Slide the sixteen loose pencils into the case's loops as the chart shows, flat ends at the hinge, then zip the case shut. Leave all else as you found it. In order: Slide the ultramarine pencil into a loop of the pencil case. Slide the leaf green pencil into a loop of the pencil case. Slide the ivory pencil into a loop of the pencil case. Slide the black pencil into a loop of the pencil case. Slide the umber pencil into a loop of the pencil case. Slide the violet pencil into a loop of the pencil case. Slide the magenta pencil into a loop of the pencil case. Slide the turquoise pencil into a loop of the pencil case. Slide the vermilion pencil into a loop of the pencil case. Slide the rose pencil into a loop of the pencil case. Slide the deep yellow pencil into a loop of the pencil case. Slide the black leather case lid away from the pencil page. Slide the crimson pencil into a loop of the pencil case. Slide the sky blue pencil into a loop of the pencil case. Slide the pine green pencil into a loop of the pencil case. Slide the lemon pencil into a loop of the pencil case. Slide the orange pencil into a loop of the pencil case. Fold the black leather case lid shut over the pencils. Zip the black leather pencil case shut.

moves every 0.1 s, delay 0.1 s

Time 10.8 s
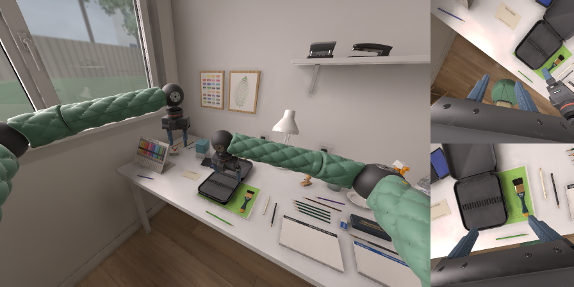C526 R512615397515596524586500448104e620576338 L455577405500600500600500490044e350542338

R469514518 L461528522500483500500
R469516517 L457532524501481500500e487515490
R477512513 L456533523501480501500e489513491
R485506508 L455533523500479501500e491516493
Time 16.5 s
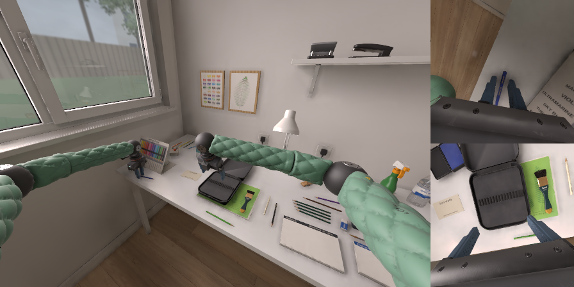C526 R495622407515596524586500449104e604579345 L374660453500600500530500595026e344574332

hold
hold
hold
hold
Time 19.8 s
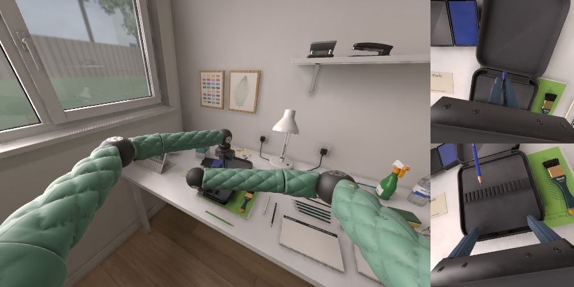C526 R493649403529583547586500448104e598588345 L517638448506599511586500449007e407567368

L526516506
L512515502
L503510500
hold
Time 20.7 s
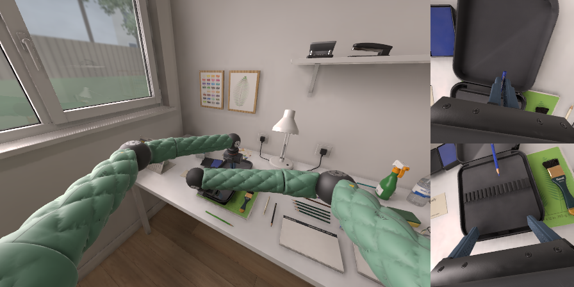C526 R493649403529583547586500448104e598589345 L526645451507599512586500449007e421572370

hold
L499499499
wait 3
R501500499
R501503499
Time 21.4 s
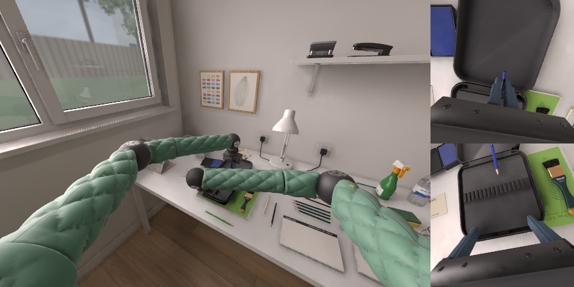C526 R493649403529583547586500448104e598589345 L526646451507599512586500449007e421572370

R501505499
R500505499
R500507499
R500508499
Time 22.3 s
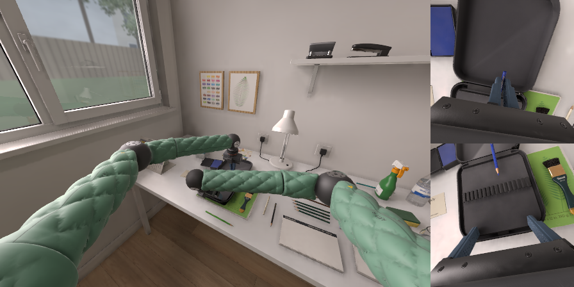C526 R493650404529583548586500448104e597590345 L526646452507599512586500449007e421572371

L498504495
L496506492499501500500
L494505489
L492502487498500500500
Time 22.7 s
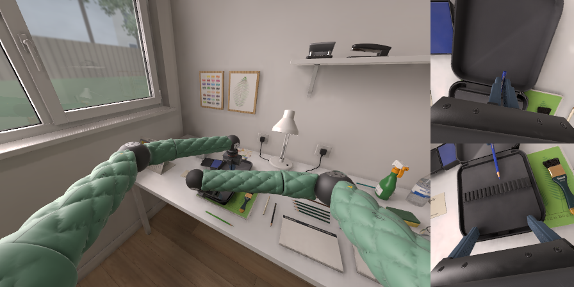C526 R493650404529582548586500448104e597590345 L525648450507599511586500448007e420573370

L493500487
L494499488499500501500
L494499489
L495498490
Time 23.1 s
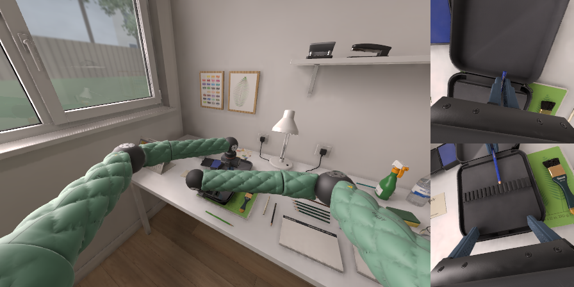C526 R493650404529582548586500448104e597590345 L522649445506599510586500448007e415574370

L495498490
R501510499 L494500488
L493500488
L493500488
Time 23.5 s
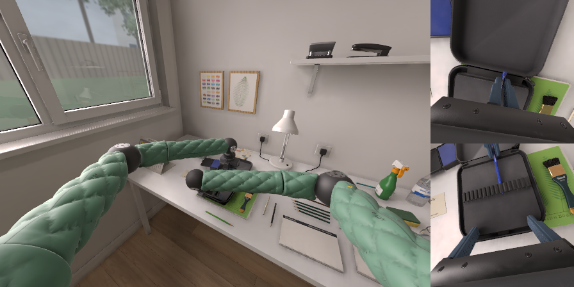C526 R493650404529583548586500448104e597590345 L520649441506599510585500448007e411574369

L493499488
L493500488499500501500
L494500489
L495500489
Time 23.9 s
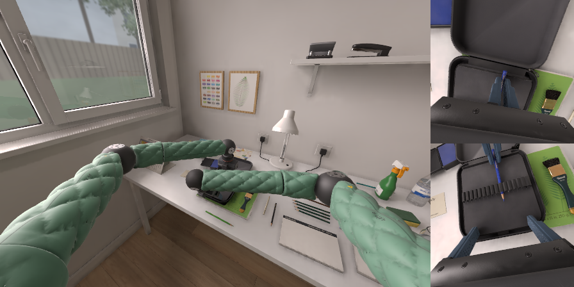C526 R493650404529583548585500448104e597590345 L517649437506599510586500448007e406574368

L495499489
L495499491499500500500
hold
hold
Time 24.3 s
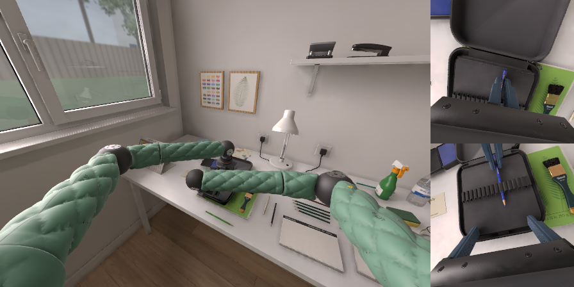C526 R493650404529583548585500448104e597590345 L515649434506599509586500448007e403574367

hold
L500499499500500500500
hold
hold
hold
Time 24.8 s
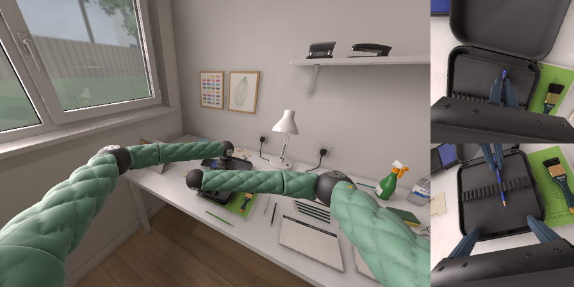C526 R493650404529583548585500448104e597590345 L515649433506599509586499448007e403575367

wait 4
L501499499500500500510
L501499499500500500509
hold
hold
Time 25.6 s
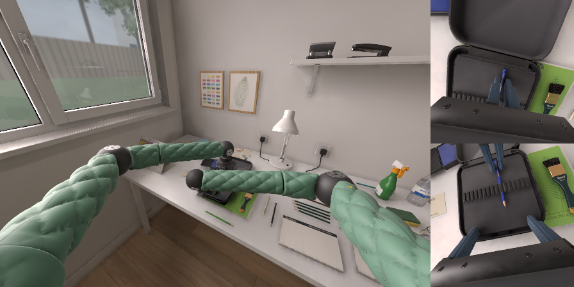C526 R493650404529583548585500448104e598590345 L515650433506599508586499448016e403575367

R501509499 L500496500
R501503499 L500490499500500501500
R501495499 L500483499500500501484
R502482499 L501474498
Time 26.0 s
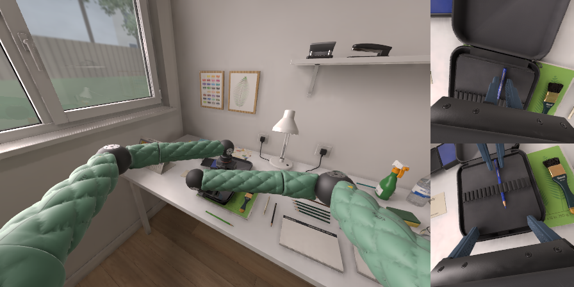C526 R493650404529583548585500448104e598590345 L515647433505600508586500448006e403574367

R501471499 L501469498
R501472498e499486503 L501472497
R500481498e499491502 L501481498
R501490499 L500491499
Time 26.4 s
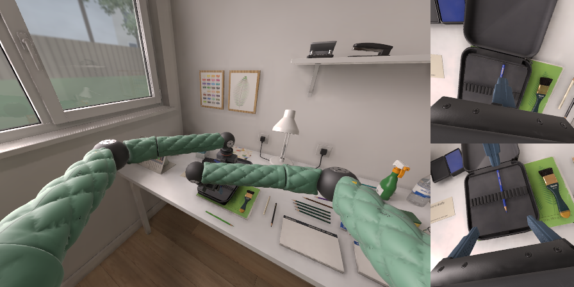C526 R493640404529583548586500448104e599585345 L515636433505599509586500448000e402569366

hold
L501500499
hold
hold
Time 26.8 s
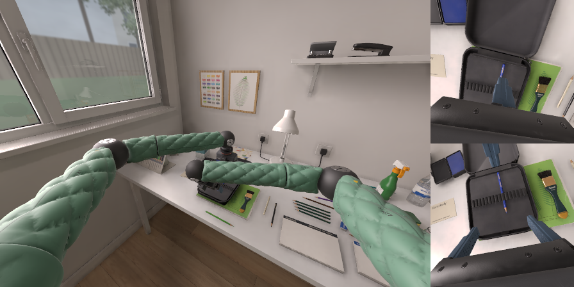C526 R493639404529583547586500448104e599584345 L515635433505600508586500448000e402568366

hold
hold
R500499499 L501499499
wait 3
B501500500
B504500500
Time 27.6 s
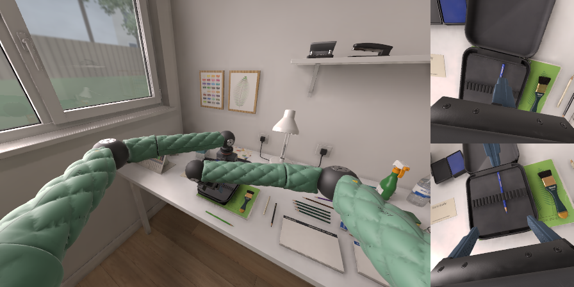C526 R493639403529583547586500448104e599584345 L515635433505600508586500448000e402568366

B509499500
B513499500
L502500500 B516499500
B519499500
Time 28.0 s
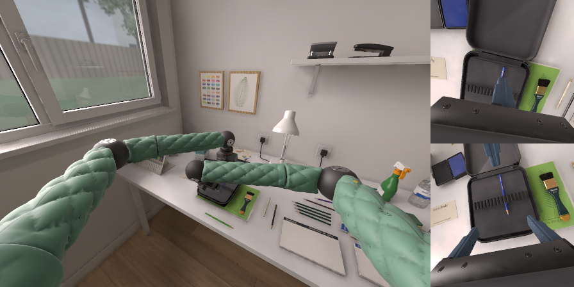C526 R493639404529583548586500448104e599584346 L515635433505599508586500448000e402568367

B522498500
B525498500
B525498500
B526498500
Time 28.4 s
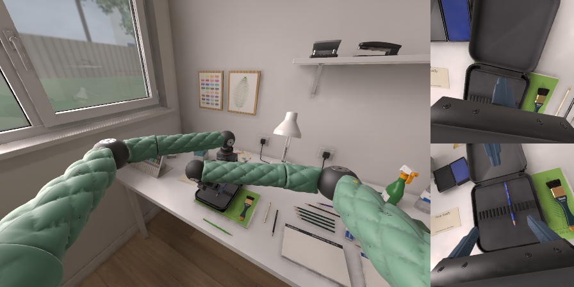C526 R493639404529583548586500448104e599584346 L515635433505600508586500448000e402568367

B525498499
B524498499
B522498500
B519499500
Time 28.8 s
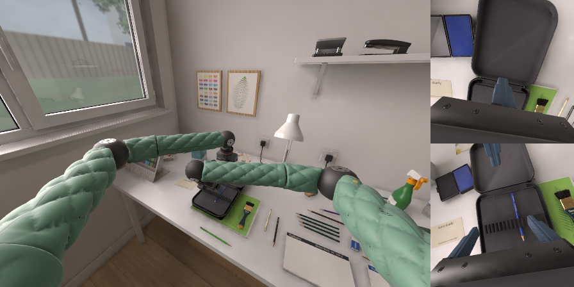C526 R493640403529583547586500448104e599584345 L515635432505600508586500448000e402568366

B515499500
B511499500
B506499500
hold
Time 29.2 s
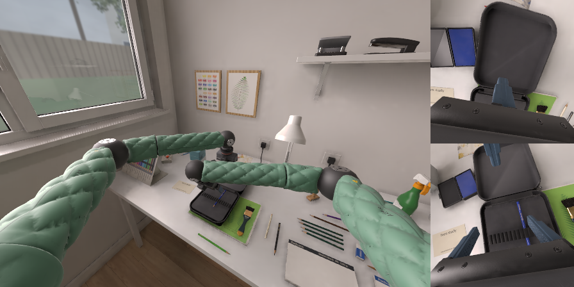C526 R493639403529583547586500448104e599584345 L515635432505600508586500448000e402568366

hold
hold
hold
R501498500500500500460
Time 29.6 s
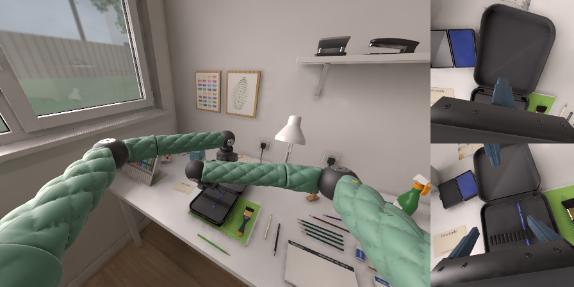C526 R493639403529583548586500448104e599584345 L515635432505599508586500448000e402568367

R501490499500500500460
R500482498500499500460
R498476493499495501460
R496477487497490502462
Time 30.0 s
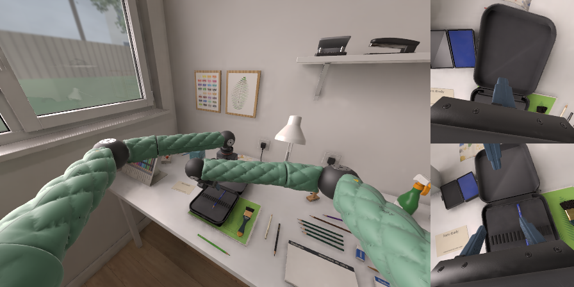C526 R493636403528583548586500449064e599583345 L515635432505600508586500448000e402568366

R493487480494483503500e514495496
R490500473491476503500
R489507467489471503500
R487510463488468502500
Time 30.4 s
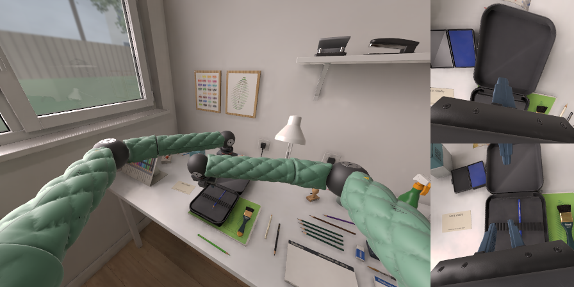C526 R490631396514588546596500471026e605580344 L515635433505600508586500448000e402568367

R487512461487467501500e514507493 L500498499
R486512459487466499500e508504496
R488511459487467497500
R489512459487467496500
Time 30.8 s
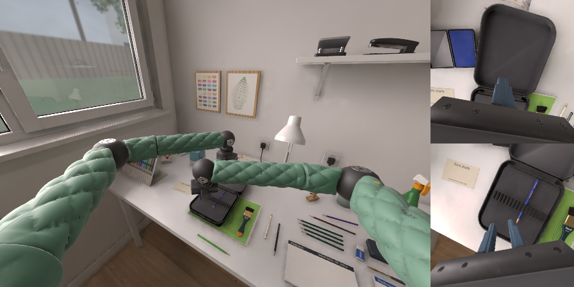C526 R484636380495595531598500518026e611582341 L515635433505600508586500448000e402568366

R491511461488467495500
R491511461489467493500
R492510463491469492500e485497507
R493509467492472493500
